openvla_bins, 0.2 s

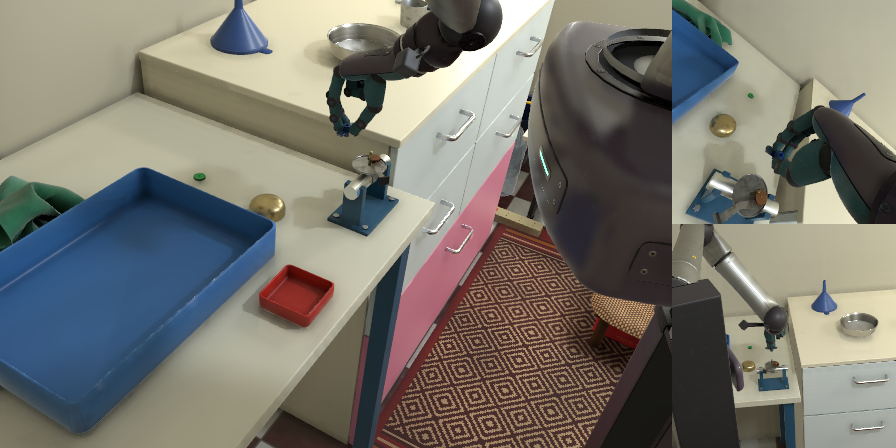R 18 -147 938, -21 73 66, -84 -48 26, 6, tips 15 35 124, 24 57 125, 6 56 125, -10 41 62, -21 39 56. Camera 1373, 7 -79 -61

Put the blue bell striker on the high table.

90 113 145 128 128 128 6 128 128 128 128 128 128 128 128 128 128 128 128 128 128 128
